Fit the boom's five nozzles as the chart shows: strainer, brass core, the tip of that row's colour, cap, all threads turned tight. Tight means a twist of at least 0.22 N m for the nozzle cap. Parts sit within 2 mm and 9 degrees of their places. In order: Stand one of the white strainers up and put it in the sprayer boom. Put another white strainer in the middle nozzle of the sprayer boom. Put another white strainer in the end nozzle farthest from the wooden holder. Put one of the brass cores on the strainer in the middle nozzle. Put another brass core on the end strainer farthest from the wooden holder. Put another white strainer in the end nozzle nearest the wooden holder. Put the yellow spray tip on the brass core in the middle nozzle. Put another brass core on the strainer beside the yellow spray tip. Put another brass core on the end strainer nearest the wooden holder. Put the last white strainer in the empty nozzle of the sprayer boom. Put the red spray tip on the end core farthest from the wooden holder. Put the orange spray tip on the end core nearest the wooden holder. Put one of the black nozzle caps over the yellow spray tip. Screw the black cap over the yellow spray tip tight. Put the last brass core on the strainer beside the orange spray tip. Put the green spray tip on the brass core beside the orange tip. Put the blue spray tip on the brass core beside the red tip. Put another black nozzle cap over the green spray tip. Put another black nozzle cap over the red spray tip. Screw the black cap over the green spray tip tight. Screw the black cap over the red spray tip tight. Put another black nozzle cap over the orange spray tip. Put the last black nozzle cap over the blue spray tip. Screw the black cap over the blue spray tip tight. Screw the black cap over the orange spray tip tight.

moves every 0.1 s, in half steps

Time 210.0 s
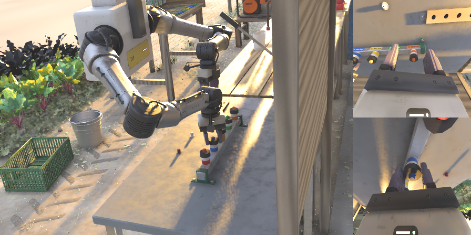C523 R512685610500600500401500490038e457626551 L516663685500600500560501580060e537624764

L489492505500460500500
L495496502502480499500
hold
L502500499500500500500
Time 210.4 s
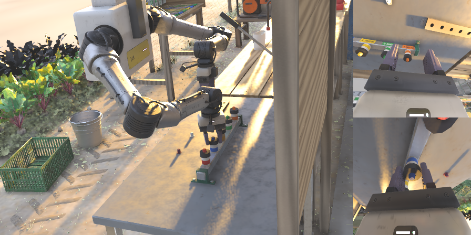C523 R512685610500600500401500490038e457626551 L514662686500600500538500592060e536625764

hold
R500500500500504500500 L500500500
R500500500500526500500
R500500500500554500500
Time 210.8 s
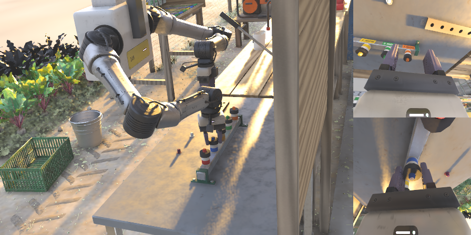C523 R512685610500600500400500492038e457627551 L514662686500600500538500592060e536625764

R500500500500584500500
R500500500500604500500
R500500500500612500500
R500500500500614500500
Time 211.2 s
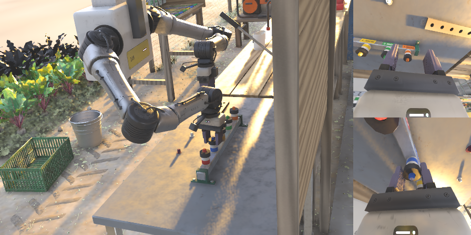C523 R512685610500600500420500560038e455632552 L514662686500600500538500592060e536625764

R500500500500614500500
R500500500500614500500e487524510
R500500500500614500500
R500500500500612500500
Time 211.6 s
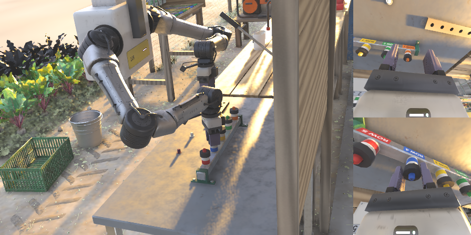C523 R512685610500600500489500599038e452638555 L514662686500600500538500592060e536625764

R500500500500612500500
R500498500500614500500
R500498500500614500500
R500498500500614500500e485530520
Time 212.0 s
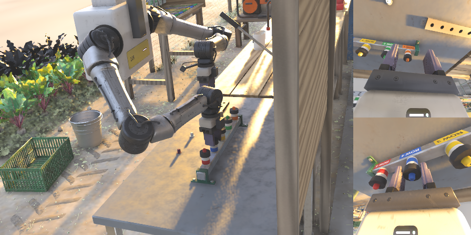C523 R512685610500600500564500577038e449645559 L514662686500600500538500592060e536625764

R500498500500614500500
R500498500500610500500
R500498500500594500500
R499498498499576498500
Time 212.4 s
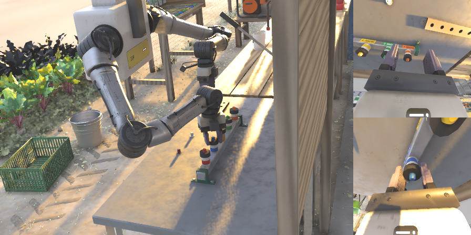C523 R512685610500600501598500518037e446651564 L514662686500600500538500592060e536625764

R499500498500560500500e492516512
R499500498500550500500
R499500498500542500500
R500500500500534500500
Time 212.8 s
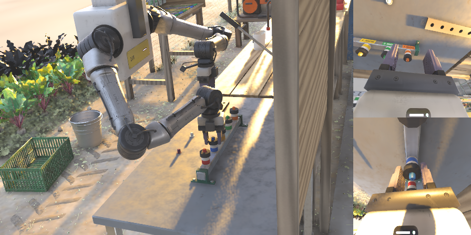C523 R512685610500600500598500480038e444654566 L514662686500600500538500592060e536625764

R500500500500522500500
hold
hold
R500500500500502500512
hold
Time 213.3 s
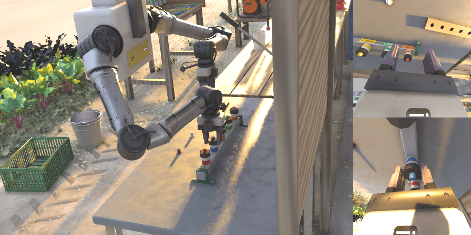C523 R512685610500600501595500468038e444655567 L514662686500600500538500592060e536625764

hold
hold
hold
hold
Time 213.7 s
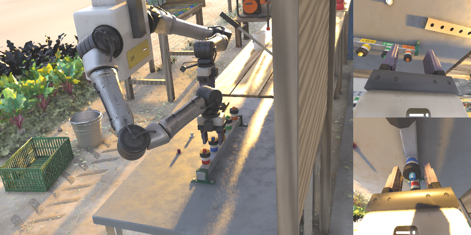C523 R512685610500600500595500467050e444655567 L514662686500600500538500592060e536625764

R500496500
R500484500
R498468501500496500510
R491448504500482500500e518466472
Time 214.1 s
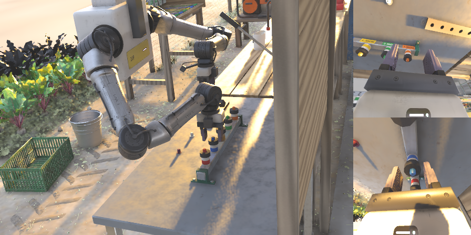C523 R512682610500600501595500468050e445655567 L514662686500600500538500592060e536625764

R480438509500464500500e525438449
R464444512498438501500e524416432
R451460518498416501500e518414434
R442470522500406500500e509426448
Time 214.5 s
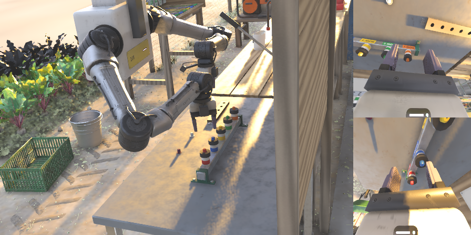C523 R504670613501600499599500516060e449640555 L514662686500600500538500592060e536625764

R441472525501404502500e504448465
R443470524501404502500
R446472522501406502500
R450476521501416502500
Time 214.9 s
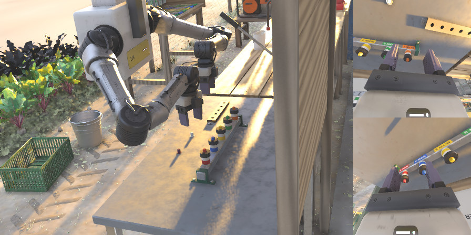C523 R492665618500600500567500574060e450632550 L514662686500600500538500592060e536625764

R457480517501430502500
R470486512500448500500
R481490507500466500500
R491494504500484500500
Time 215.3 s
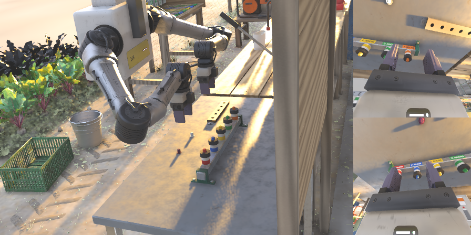C523 R487662620500600500539500592060e450629548 L514662686500600500538500592060e536625764

hold
hold
hold
hold
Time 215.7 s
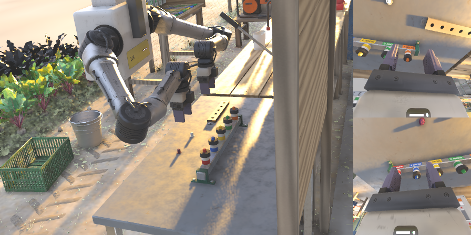C523 R486662621500600500538500592060e450629548 L514662686500600500538500592060e536625764

hold
hold
hold
hold
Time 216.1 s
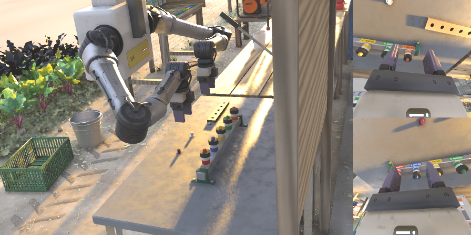C523 R487662621500600500539500592060e450629549 L514662686500600500538500592060e536625764

done
